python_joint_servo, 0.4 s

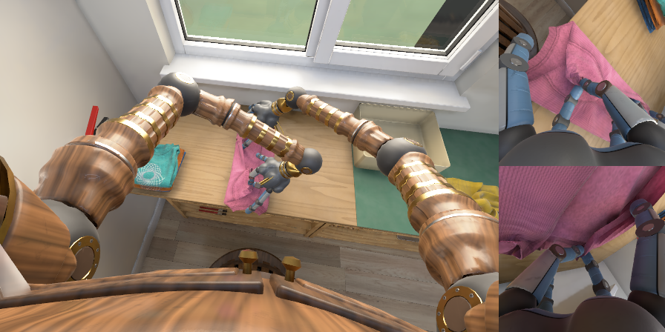R joints 21 56 -89 64 94 -49 -60, 744 121 875, 1 67 -75, 1 75 67, 0, tips 0 -7 178, 116 0 177, 0 11 181, -115 0 177. L joints 7 70 -118 99 71 -103 11, 461 50 882, 1 59 -80, 0 80 59, 0, tips 0 8 180, 116 0 177, 0 -10 179, -129 0 171. Torso joints 480. Base. Camera 103 9 1706, 46 7 -88, 15 -99 0
right.servo_j([0.359, 0.972, -1.551, 1.117, 1.648, -0.860, -1.052])
right.gripper.move(0.000)
right.move_thumb(0.000, -0.007, 0.178)
right.move_index(0.116, 0.000, 0.177)
right.move_middle(0.000, 0.011, 0.181)
right.move_ring(-0.115, 0.000, 0.177)
left.servo_j([0.127, 1.221, -2.059, 1.727, 1.232, -1.804, 0.196])
left.gripper.move(0.000)
left.move_thumb(0.000, 0.008, 0.180)
left.move_index(0.116, 0.000, 0.177)
left.move_middle(0.000, -0.010, 0.179)
left.move_ring(-0.129, 0.000, 0.171)
torso.move(0.480)
base.move(0.000, 0.000, 0.000)

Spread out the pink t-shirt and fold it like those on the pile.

right.servo_j([0.380, 0.969, -1.546, 1.121, 1.649, -0.874, -1.067])
right.move_thumb(0.000, 0.018, 0.160)
right.move_middle(0.000, -0.031, 0.148)
right.move_ring(-0.116, 0.000, 0.177)
left.servo_j([0.119, 1.218, -2.053, 1.718, 1.233, -1.806, 0.194])
left.move_thumb(0.000, -0.022, 0.159)
left.move_middle(0.000, 0.028, 0.149)
left.move_ring(-0.130, 0.000, 0.171)
